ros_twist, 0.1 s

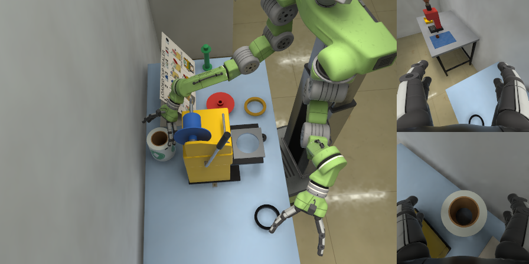R 674 -88 183, 64 33 -70, 46 -89 0, 126, tips 19 -89 137, 18 88 138, -18 88 138, -18 -88 138. L 364 608 532, 57 58 -59, 71 -70 0, 126, tips 18 74 147, 18 -74 147, -18 -74 147, -18 74 147. Base. Camera 646 779 1667, -9 -48 -87, -95 30 -7

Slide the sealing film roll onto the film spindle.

right_twist: {linear: {x: 0.005, y: -0.002, z: -0.129}, angular: {x: 0.00, y: 0.00, z: 0.00}}
right_gripper: {position: 0.126}
right_thumb: {thumb_x: 0.000, thumb_y: -0.024, thumb_z: -0.026}
right_index: {index_x: 0.000, index_y: -0.031, index_z: 0.014}
right_middle: {middle_x: 0.000, middle_y: -0.031, middle_z: 0.014}
right_ring: {ring_x: 0.000, ring_y: 0.041, ring_z: 0.014}
left_twist: {linear: {x: 0.000, y: 0.000, z: 0.000}, angular: {x: 0.00, y: 0.00, z: 0.00}}
left_gripper: {position: 0.126}
left_thumb: {thumb_x: 0.000, thumb_y: 0.000, thumb_z: 0.000}
left_index: {index_x: 0.000, index_y: 0.000, index_z: 0.000}
left_middle: {middle_x: 0.000, middle_y: 0.000, middle_z: 0.000}
left_ring: {ring_x: 0.000, ring_y: 0.000, ring_z: 0.000}
cmd_vel: {linear: {x: 0.000, y: 0.000}, angular: {z: 0.00}}
